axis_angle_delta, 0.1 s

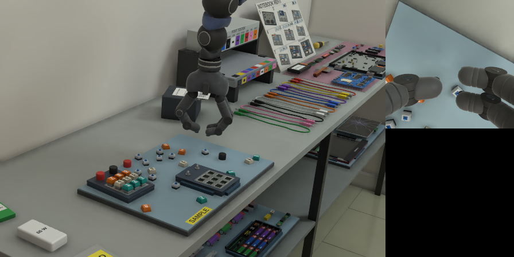R 715 -66 65, 1 0 -100, -92 -39 -1, 15, tips 0 -20 158, 15 18 160, -15 18 160. Base. Camera 38 1236 654, 44 -82 -37, -86 -50 7

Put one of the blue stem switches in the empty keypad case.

position: -1.4 1.2 0.0; rotation: -0.02 0.00 1.00 18.5; gripper: 1.6; thumb: 0.0 0.0 0.0; index: 0.0 0.0 0.0; middle: 0.0 0.0 0.0
base: 0.0 0.0 0.0
